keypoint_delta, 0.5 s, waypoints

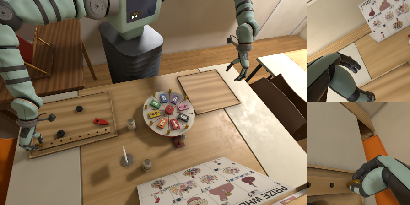R -457 655 196, 0 100 0, -36 0 -93, 6, tips 13 29 104, 18 48 105, 3 47 106. L 435 513 530, -27 96 -12, -40 1 92, 57, tips 13 -4 104, 18 -74 105, 4 -74 105. Base. Camera 706, 5 83 55, 100 -7 0

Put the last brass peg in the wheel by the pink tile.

R500475501498500492502500504t500507498i500496498m500498499 L500501501502499495499499504t500500500i500500500m500500500 B500500500
